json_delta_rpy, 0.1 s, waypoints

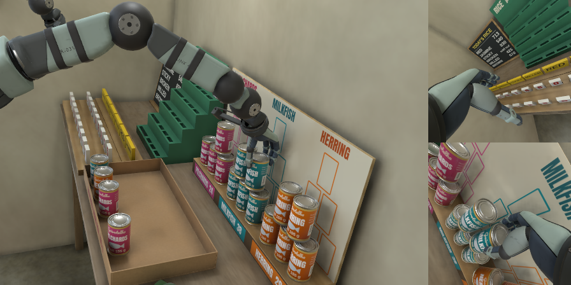R 555 -568 211, -1 -1 -100, 99 -16 0, 46, tips 12 10 104, 18 68 105, 3 69 105, -11 63 102. L 538 176 307, 0 0 -100, -100 0 0, 81, tips 13 10 103, 18 -89 104, 3 -89 105, -11 -90 102. Base. Camera -260 -990 669, 75 52 -42, 61 -79 11

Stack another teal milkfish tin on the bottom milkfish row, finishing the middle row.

{"right": {"position": {"x": 0.3, "y": -0.1, "z": 0.1}, "grip": 0.61, "thumb": {"thumb_x": -1.0, "thumb_y": -2.1, "thumb_z": 0.1}, "index": {"index_x": 0.0, "index_y": 2.2, "index_z": 0.0}, "middle": {"middle_x": 0.0, "middle_y": 2.1, "middle_z": 0.1}, "ring": {"ring_x": 0.0, "ring_y": 2.7, "ring_z": 0.0}}, "left": {"position": {"x": -0.1, "y": 0.6, "z": 0.0}, "rotation": {"roll": 0.0, "pitch": -0.1, "yaw": 0.0}}, "base": {"forward": -0.5, "left": -0.3, "turn_left": 0.0}}
